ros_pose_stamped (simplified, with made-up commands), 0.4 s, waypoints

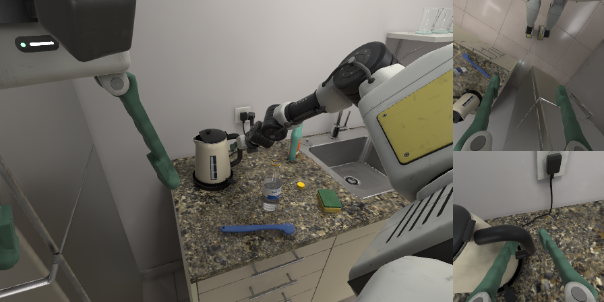R 772 -645 135, 74 -28 -62, -35 -94 0, 48. L 348 -66 482, 0 0 -100, 0 100 0, 124. Camera 153 -58 637, 65 -54 -53, -64 -77 0
right_pose: {position: {x: 0.7717, y: -0.6451, z: 0.1353}, orientation: {x: 0.885, y: -0.163, z: 0.430, w: 0.077}}
right_gripper: {position: 0.0476}
left_pose: {position: {x: 0.3483, y: -0.0656, z: 0.4824}, orientation: {x: 0.000, y: -1.000, z: 0.000, w: 0.000}}
left_gripper: {position: 0.1240}

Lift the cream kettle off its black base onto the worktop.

right_pose: {position: {x: 0.7717, y: -0.6448, z: 0.1354}, orientation: {x: 0.884, y: -0.162, z: 0.431, w: 0.077}}
right_gripper: {position: 0.0076}
left_pose: {position: {x: 0.3485, y: -0.0653, z: 0.4823}, orientation: {x: 0.000, y: -1.000, z: 0.000, w: 0.000}}
